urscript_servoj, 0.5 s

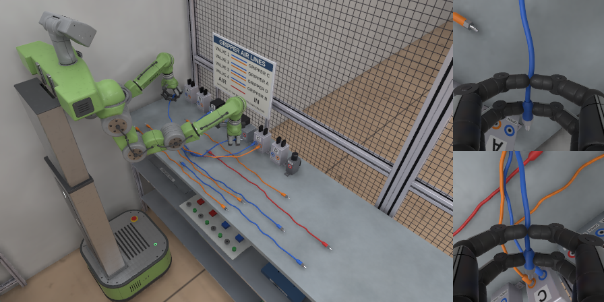R joints 21 13 66 34 133 146 52, 579 -336 104, 9 16 -98, 58 79 18, 0, tips 19 -8 131, 18 7 131, -18 12 129, -18 -11 129. L joints 0 8 68 38 61 -145 1, 582 188 82, 4 -5 -100, -54 84 -6, 0, tips 18 8 130, 18 -6 130, -18 -12 129, -18 11 128. Torso joints 714. Base. Camera -296 -1262 1217, 49 55 -68, 75 -66 1
servoj([0.3589, 0.2344, 1.1549, 0.6019, 2.3186, 2.5410, 0.9013]) # right
rq_move(255) # right
set_thumb([0.019, -0.008, 0.131]) # right
set_index([0.018, 0.007, 0.131]) # right
set_middle([-0.018, 0.012, 0.129]) # right
set_ring([-0.018, -0.011, 0.129]) # right
servoj([0.0084, 0.1389, 1.1781, 0.6652, 1.0585, -2.5264, 0.0149]) # left
rq_move(255) # left
set_thumb([0.018, 0.008, 0.130]) # left
set_index([0.018, -0.006, 0.130]) # left
set_middle([-0.018, -0.012, 0.129]) # left
set_ring([-0.018, 0.011, 0.128]) # left
set_torso([0.714])
set_base([0.000, 0.000, 0.0000])

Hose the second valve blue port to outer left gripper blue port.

servoj([0.1748, 0.2171, 1.0710, 0.7104, 2.4657, 2.5128, 0.9342]) # right
set_thumb([0.018, 0.013, 0.112]) # right
set_index([0.018, -0.025, 0.102]) # right
set_middle([-0.018, -0.016, 0.106]) # right
set_ring([-0.018, 0.019, 0.105]) # right
servoj([0.0448, 0.3451, 1.0081, 0.5836, 1.0691, -2.5598, -0.2391]) # left
set_thumb([0.018, -0.012, 0.113]) # left
set_index([0.018, 0.023, 0.103]) # left
set_middle([-0.018, 0.018, 0.106]) # left
set_ring([-0.018, -0.017, 0.107]) # left
set_base([0.000, 0.000, 0.0004])
